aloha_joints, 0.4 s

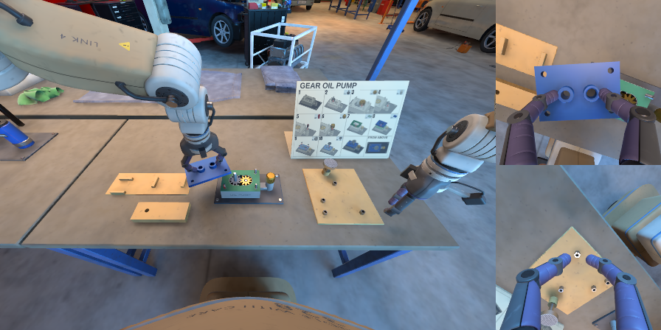R joints 134 58 -135 121 -73 13 12, 327 -395 104, 0 0 -100, -70 72 0, 21, tips 0 -19 146, 0 19 147. L joints 122 5 -117 95 -68 14 -69, 446 128 135, 22 8 -97, 38 -92 1, 57, tips 0 37 146, 0 -36 147. Torso joints 430. Base. Head 0 48. Camera 107 -2 517, 67 0 -75, 0 -100 0
[2.128, 0.086, -2.048, 1.663, -1.181, 0.240, -1.212, 0.45, 0.000, 0.037, 0.146, 0.000, -0.036, 0.147, 2.342, 1.021, -2.359, 2.107, -1.266, 0.232, 0.206, 0.16, 0.000, -0.019, 0.146, 0.000, 0.019, 0.147, 0.430, 0.000, 0.000, 0.000, 0.002, 0.839]

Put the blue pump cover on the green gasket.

[2.109, -0.085, -2.034, 1.563, -1.117, 0.209, -1.380, 0.33, 0.000, 0.025, 0.144, 0.000, -0.019, 0.143, 2.342, 1.020, -2.358, 2.108, -1.266, 0.233, 0.207, 0.17, 0.000, -0.019, 0.146, 0.000, 0.018, 0.147, 0.430, 0.000, 0.000, 0.000, 0.003, 0.838]
